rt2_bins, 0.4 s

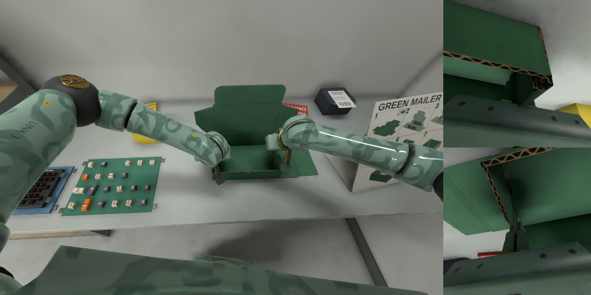R 532 -149 41, 43 7 -90, -17 99 -1, 2. L 487 75 20, 47 7 -88, -15 99 0, 9. Base. Head 6 54. Camera 140 7 559, 58 6 -81, 11 -99 0

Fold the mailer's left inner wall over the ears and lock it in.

0 128 128 128 128 128 128 255 128 128 133 128 128 128 217 128 128 128 128 128
